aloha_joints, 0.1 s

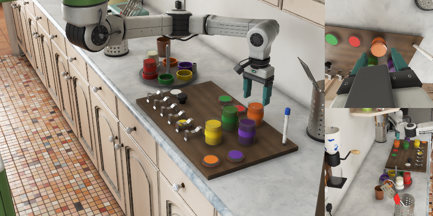R joints -19 79 83 79 -78 -95 -76, 835 -210 1022, 0 0 -100, 30 -95 0, 69. Torso joints 489. Base. Camera -70 -1427 1824, 36 79 -49, 90 -43 -3
[-0.332, 1.382, 1.441, 1.378, -1.356, -1.662, -1.326, 0.74, 0.489, 0.000, 0.000, 0.000]

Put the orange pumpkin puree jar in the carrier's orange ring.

[-0.335, 1.372, 1.444, 1.380, -1.350, -1.653, -1.324, 0.74, 0.488, 0.000, 0.000, 0.000]
